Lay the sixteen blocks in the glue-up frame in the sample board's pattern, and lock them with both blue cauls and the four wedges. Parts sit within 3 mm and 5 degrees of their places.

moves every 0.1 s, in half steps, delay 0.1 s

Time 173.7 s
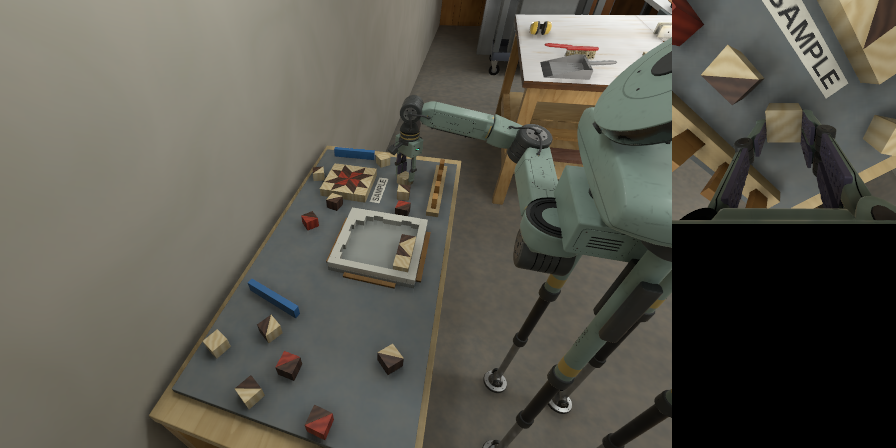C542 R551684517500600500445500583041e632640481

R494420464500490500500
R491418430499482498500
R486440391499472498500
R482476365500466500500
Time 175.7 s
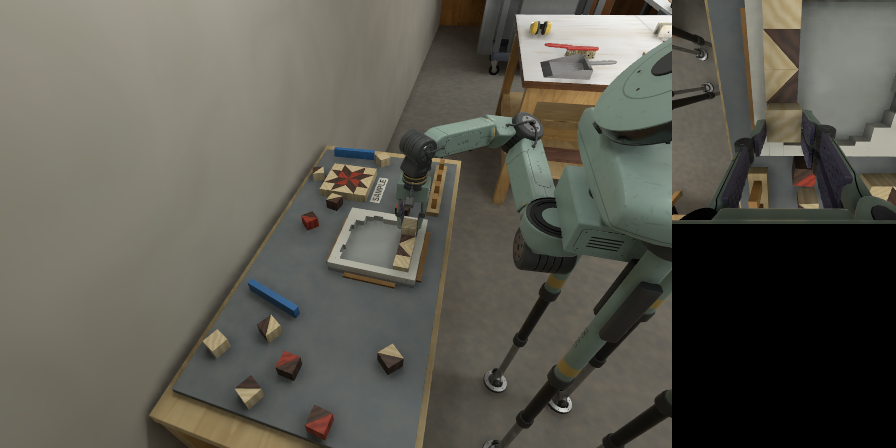C542 R542675442500600499405501532041e622630480

R503528497
R502510495
R500504496
R501502497500500500510
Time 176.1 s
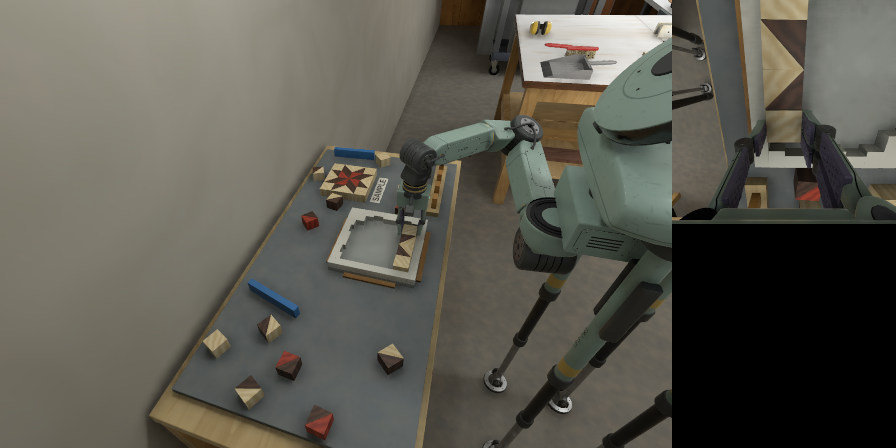C542 R542680441500600500405500532041e623632480

R500502500500500500505
R500500500
hold
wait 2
R500476500500502500500
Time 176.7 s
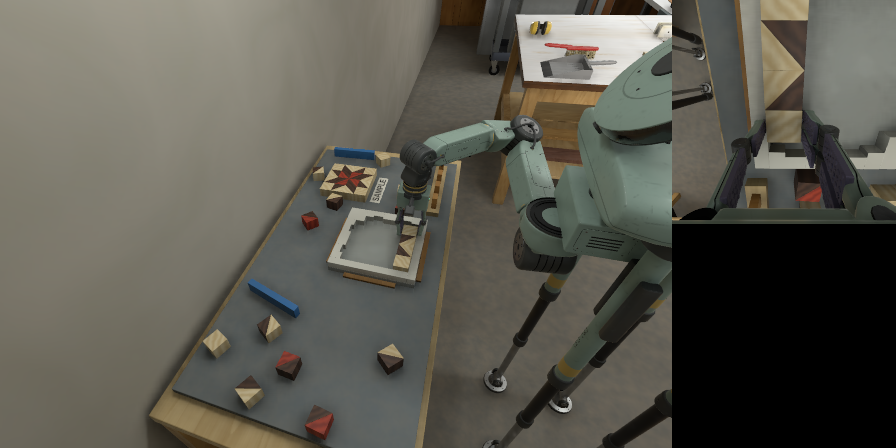C542 R542680441500600500405500532046e623632480

R500454506500506500508
R502458527500520500500
R504480552500540500500
R503494583500564500500
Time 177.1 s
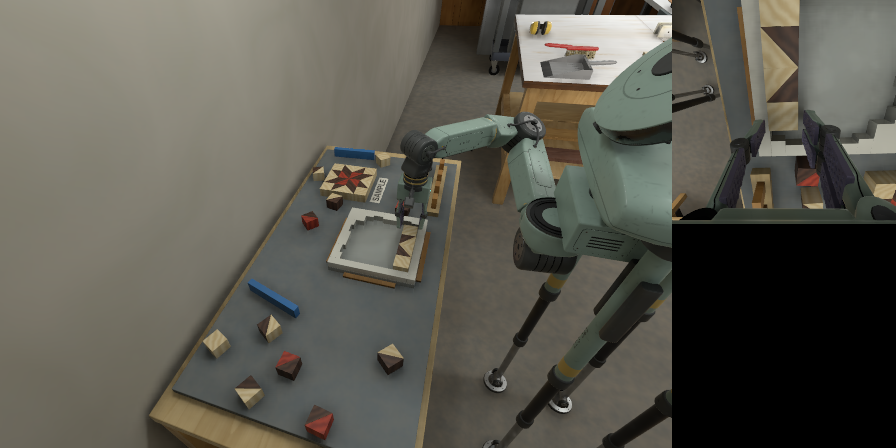C542 R542674443500600500408500538051e624629479

R505498604500580500500
R506500612500586500500
R507500614502588499500
R508504615502590499500
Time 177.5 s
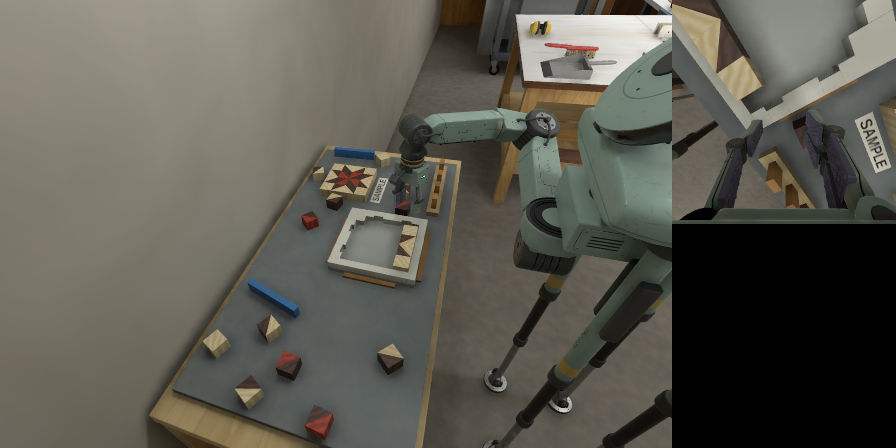C542 R543673463500600499440501580054e631626477

R508508615502590499500
R507518609502584499500
R506526595503574501500
R503522566503550501500
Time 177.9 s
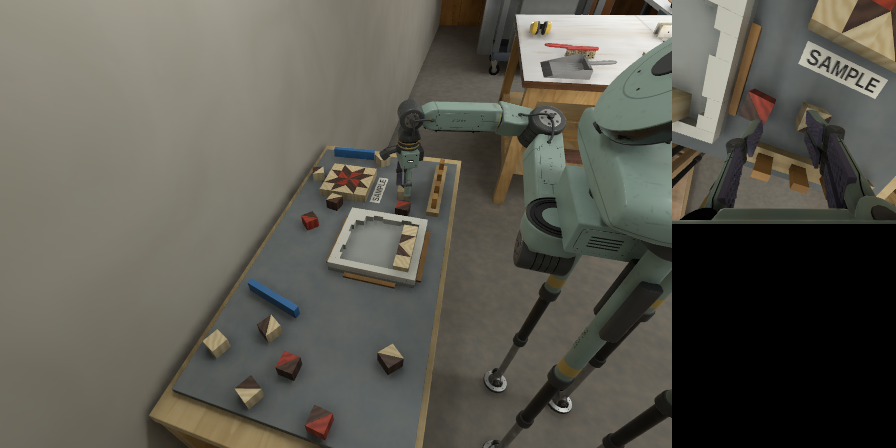C542 R544675487501600499501501600054e633624475

R502514538503528501500e496514506
R499508513502512499500
hold
R500500500
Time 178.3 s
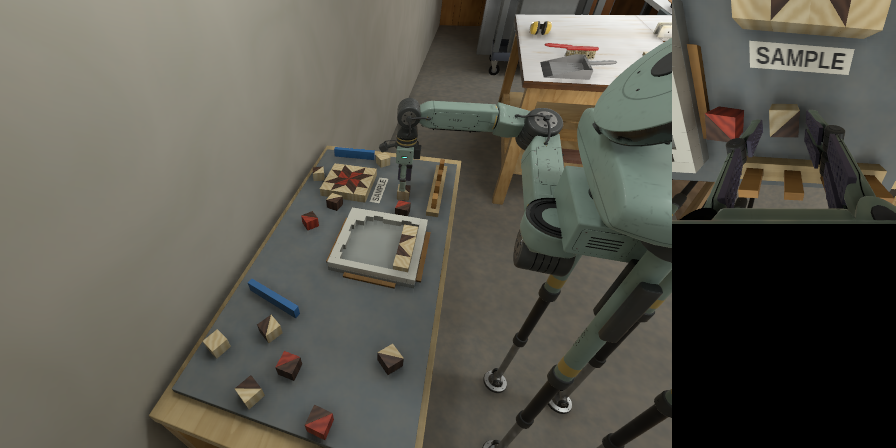C542 R545678497500600500527500596054e632626476

hold
R500502500
R500518500
R499534498501500502496
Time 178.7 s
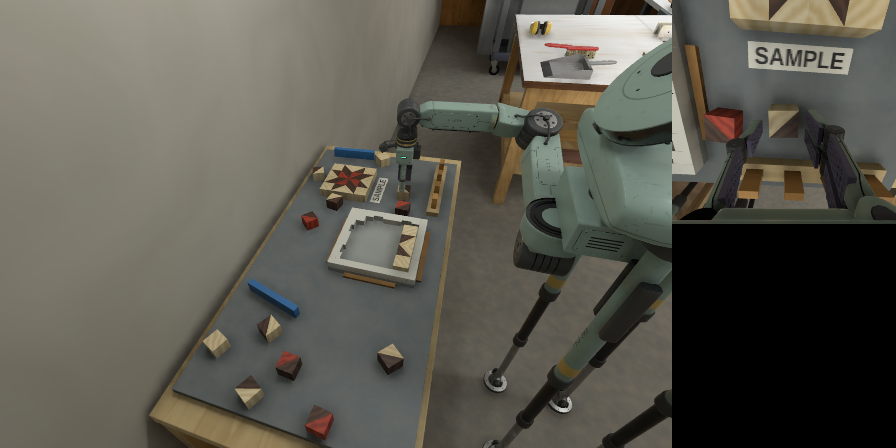C542 R545678497500600500527500596054e632626476

R500534500
R500520500500500500479
hold
hold
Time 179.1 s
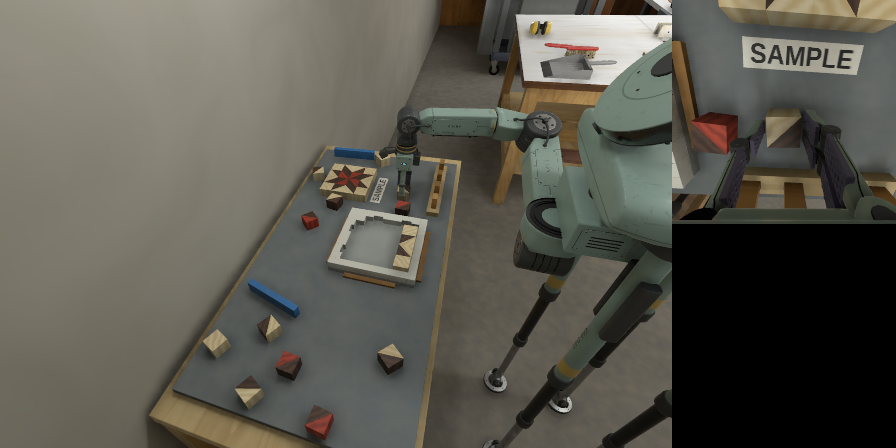C542 R545684497500600500527500596046e633628477

hold
R499476492
R493452477
R483428447e484472493
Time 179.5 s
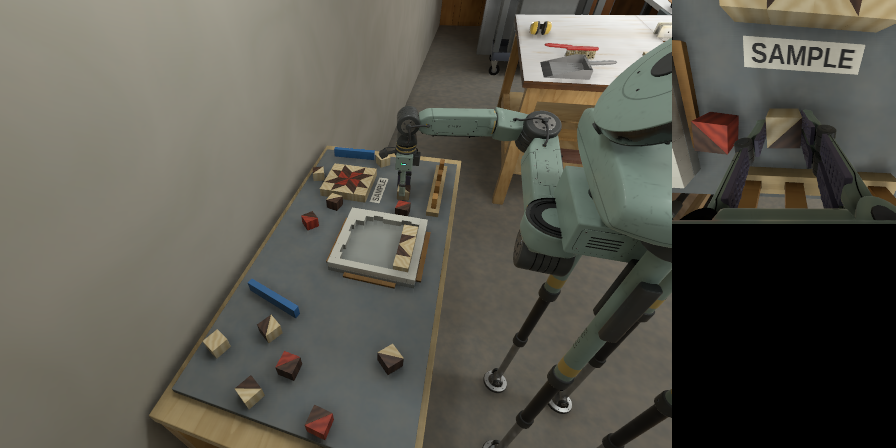C542 R545684497500600500527500596041e633628477

R472420414500502500500e478482498
R465438387e470482499
R460470374497502499500e457502511
R458490368497502499500e449504512
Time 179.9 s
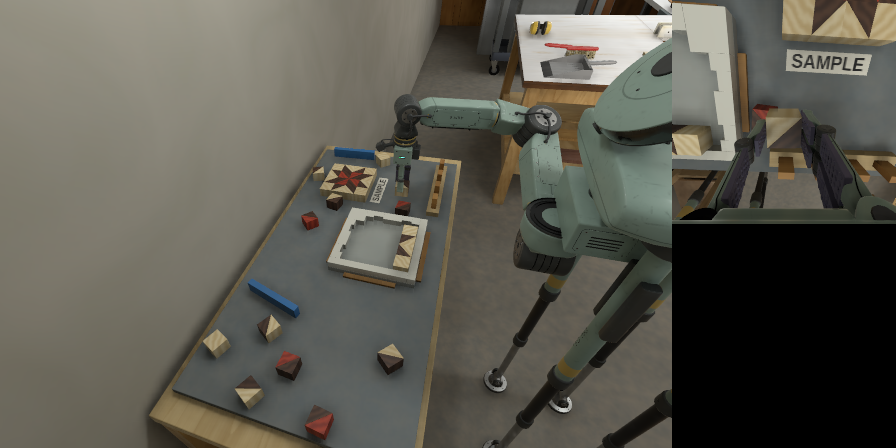C542 R540668480499600501528499596041e629623475

R457498366498504501500e443490503
R459500366e438476495
R460502368498502501500e419496502
R459504366497502499500e406502503
